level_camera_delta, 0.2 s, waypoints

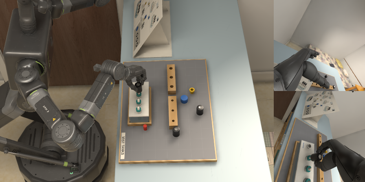R -97 1483 1237, 24 96 -12, 48 -1 88, 24, tips 14 28 124, 23 67 125, 6 67 125, -10 42 56, -22 42 51. L -22 1222 1636, 22 24 -94, -97 -5 -24, 96, tips 15 12 123, 21 -106 124, 4 -106 125, -13 -107 122, -28 -104 102. Base. Camera 1637, -5 77 63, 100 7 0

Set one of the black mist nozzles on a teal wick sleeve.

R500506500501500500485t502511498i499494499m500494498r500500500l501500500 L500500500 B500500500
